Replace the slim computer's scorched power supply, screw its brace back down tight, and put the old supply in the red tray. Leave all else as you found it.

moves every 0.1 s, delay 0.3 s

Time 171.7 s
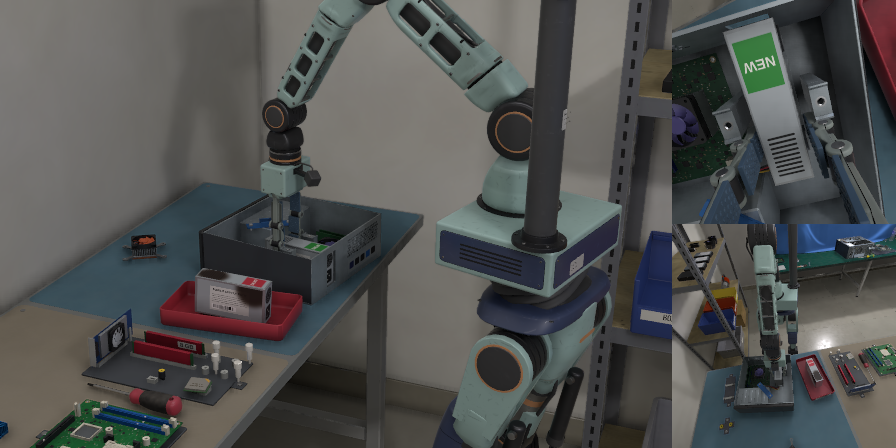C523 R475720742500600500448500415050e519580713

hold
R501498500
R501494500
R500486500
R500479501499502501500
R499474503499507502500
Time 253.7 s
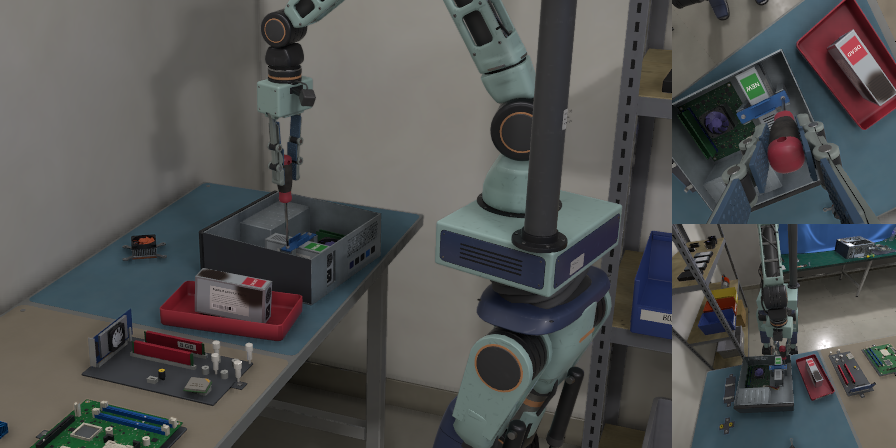C523 R476676730500600500426499433029e541558695

R502504500500555500500
R502504501500556500500e493503487
R501504500500555499500e491504486
R501504499500556499500e491504486
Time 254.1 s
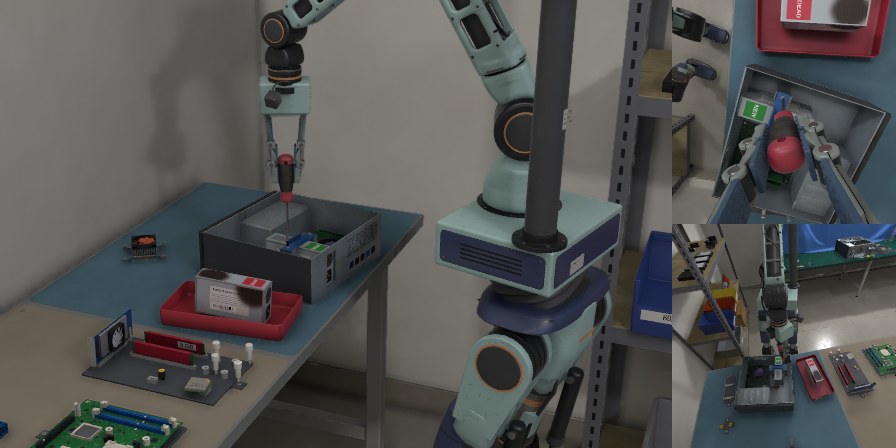C523 R476676730500600500400500507029e539558691

R501504499500555499500
R501504499500554500500
R501504499500555499500
R501504499500555499500
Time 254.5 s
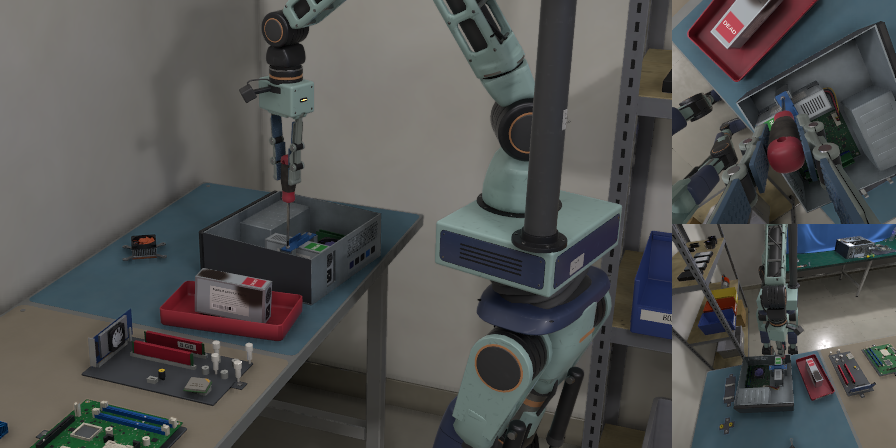C523 R477676730500600500437500577029e536559686

R500503499500550500500
R500499499
R500495500501499499500
R500494500500470499500
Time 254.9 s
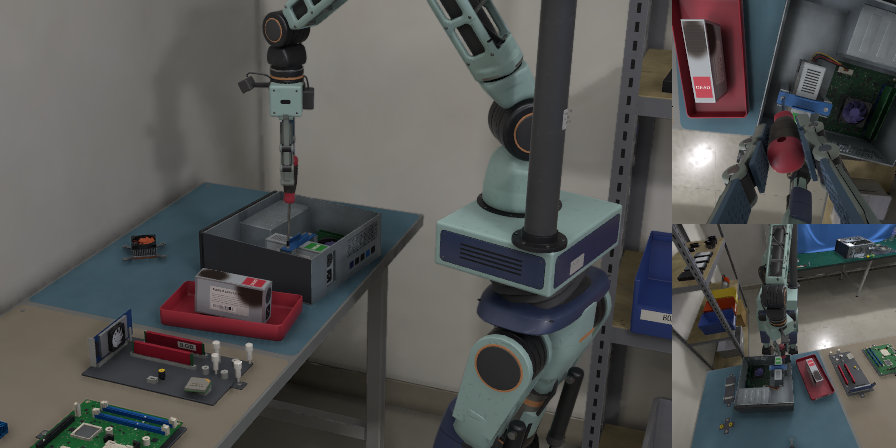C523 R477676730500600500511500599029e534560681

R499496500500452500500
R499499500500445501500
R499500500500443500500
R499499500500443500500
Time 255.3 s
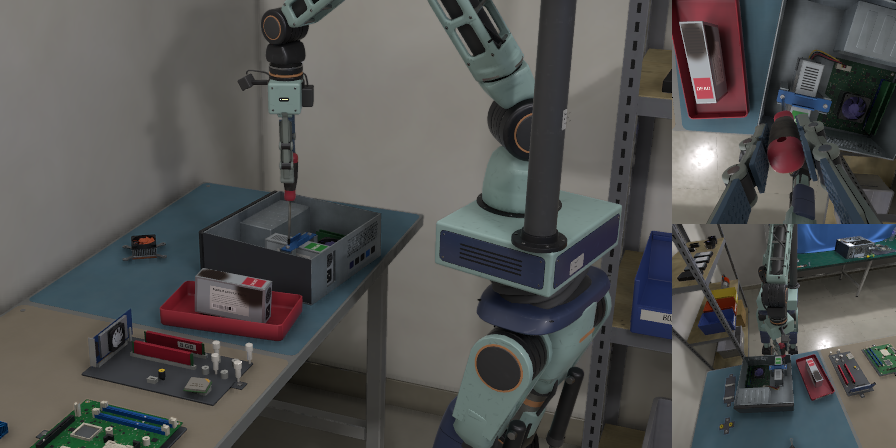C523 R477675730501600500496500600029e534560680

R498499499500442500500
R499500499500442500500
R499500499500443500500
R499499499500444500500
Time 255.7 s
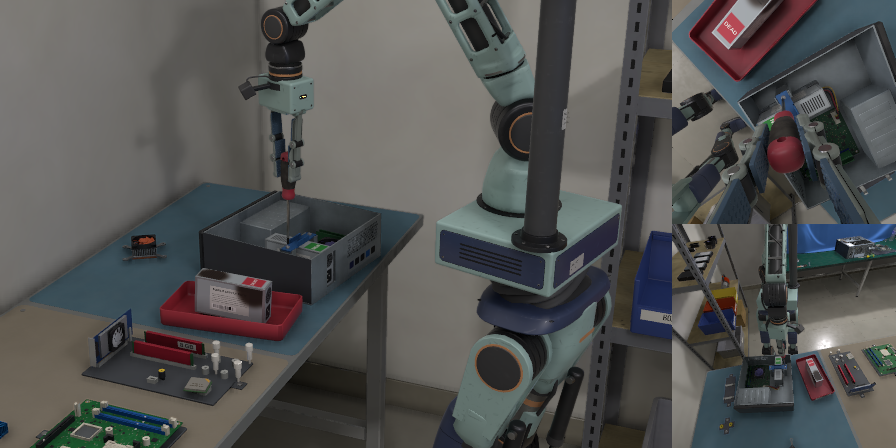C523 R477674730500600500422500563029e537558686

R499499499500443500500
R499500498500443500500
R499500498500443500500
R499499498500443499500
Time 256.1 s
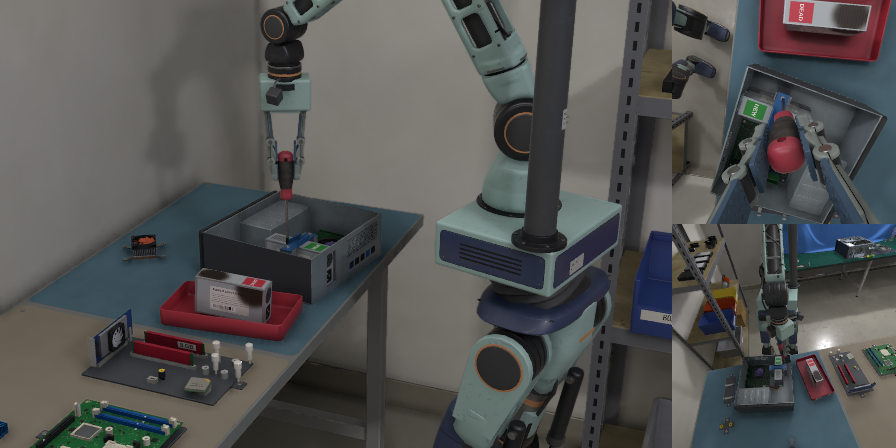C523 R476674729500600500402500483029e540558690

R500499499500443500500
R500500498500444500500
R500500498500442500500
R500499499500443500500
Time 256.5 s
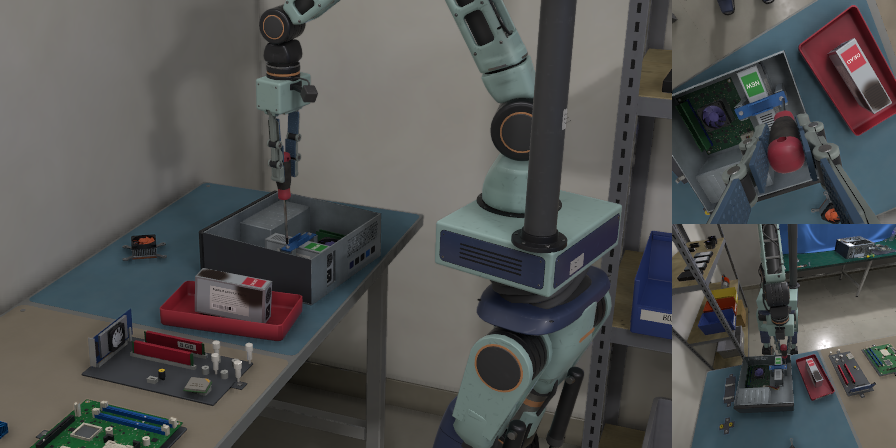C523 R476674728500600500448500415029e541557694

R501499499500442500500e503500505
R501499499500443500500
R501500498501443500500
R500500499501442500500
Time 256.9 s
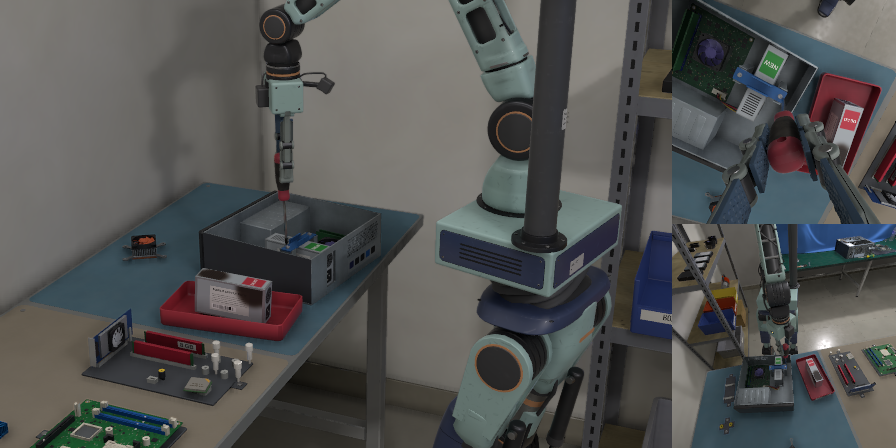C523 R476674728500600500531500405029e543557698

R500499500500447500500
R500499500499467500500
R500500500500488500500
R500500499500498500500
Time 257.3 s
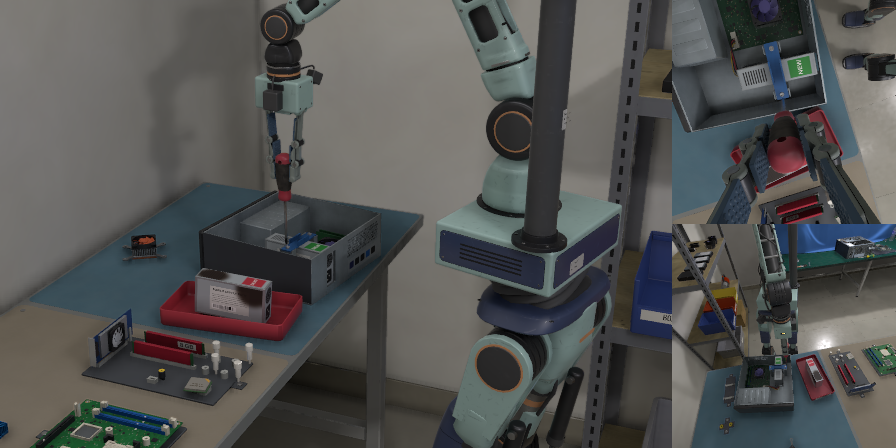C523 R476674727500600501592500460029e545557701

R500500499
hold
R500500501
R502502503500501500500
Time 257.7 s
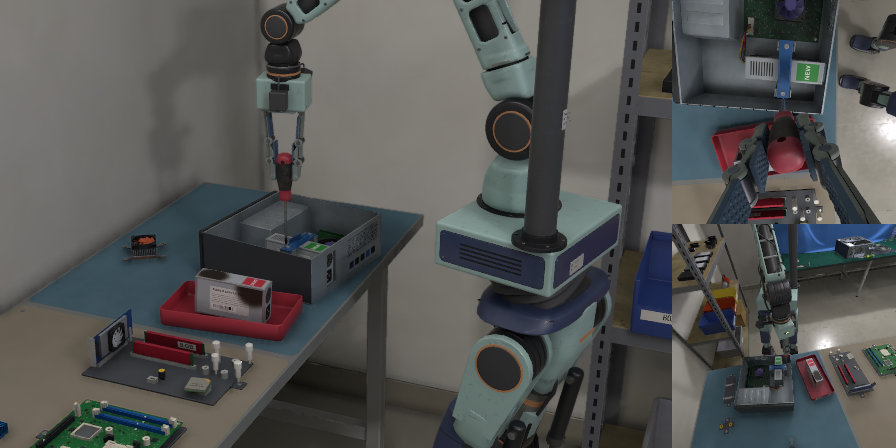C523 R476674727500600500598500480029e545557702

R503503506500503500500
R502504505500503500500
R501504502500502500500
R500505500
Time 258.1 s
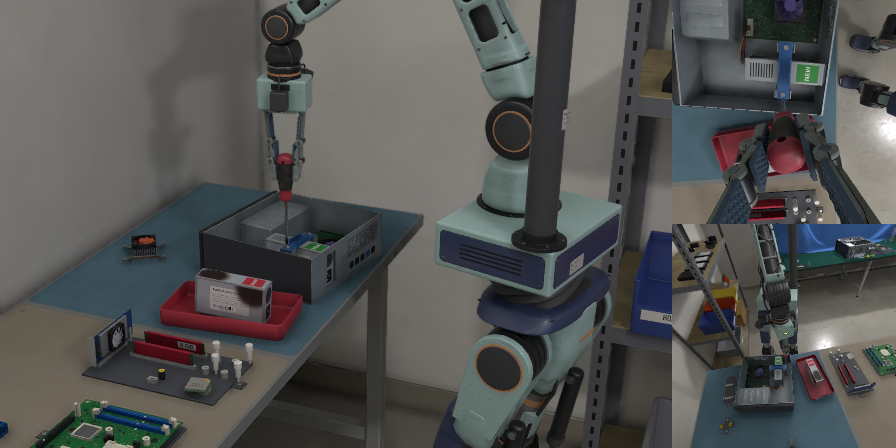C523 R477674728500600500598500478029e545557702

R500506500500504500500
R500504500500521500500
R499503500500538500500
R499504500500549500500
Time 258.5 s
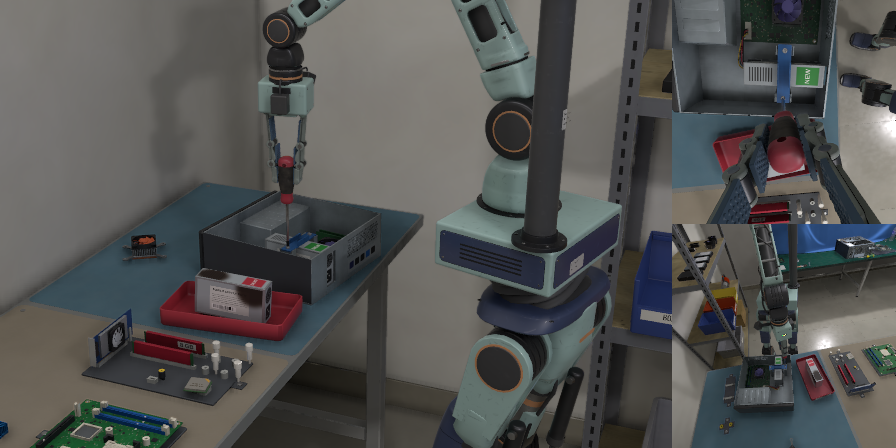C523 R477676729500600500597500475029e545558703

R499504500500553500500
R499504500500554500500
R499504501500555500500
R500504501500555500500
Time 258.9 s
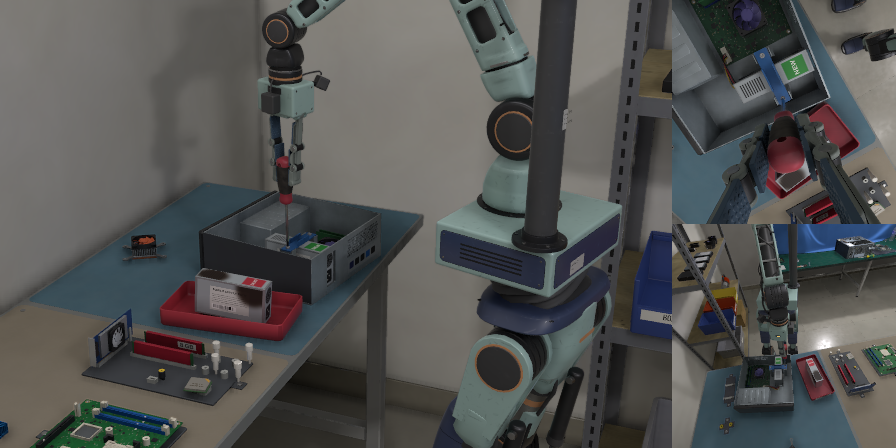C523 R477676729500600500568500427029e544558701

R500504501500554500500
R500504501500555500500
R500504501500555499500
R500504501500554499500
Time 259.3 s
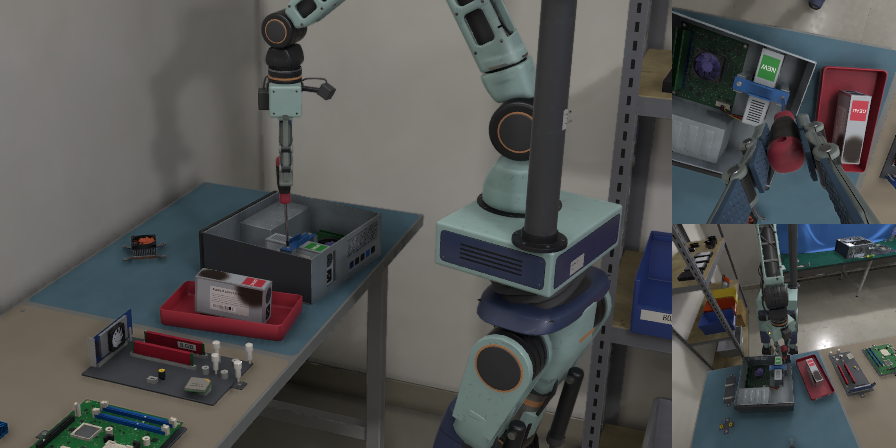C523 R476676729500600500494500400029e542558698

R501504501500555500500
R501504501500555500500e493502487
R501504501500554500500
R501504500500555499500
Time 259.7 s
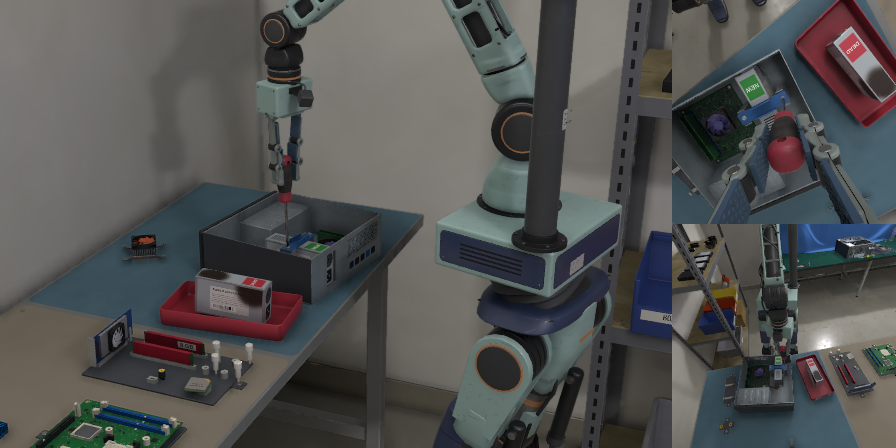C523 R476676730500600500424500436029e540558694

R501504500500554499500
R501504500500555500500
R501504500500555500500
R501504500500555500500
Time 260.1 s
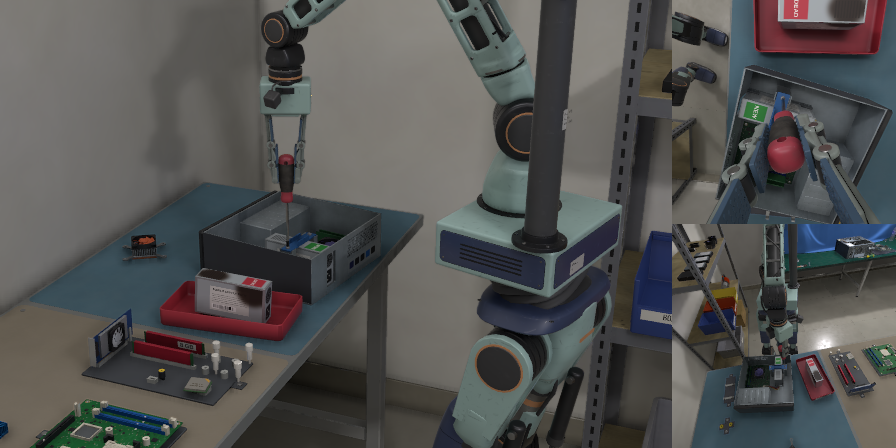C523 R476676730500600500401500511029e538559689

R501504499500556499500
R501504499500555499500
R501504499500555500500
R501504499500555500500
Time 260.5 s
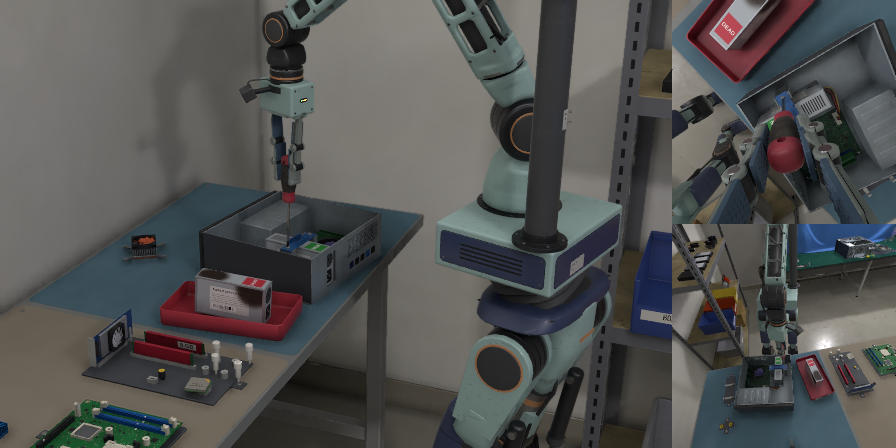C523 R477676730500600500439500579029e536559685

R500503499500551499500
R500499499500526499500
R500495500501497500500
R500494500500470500500
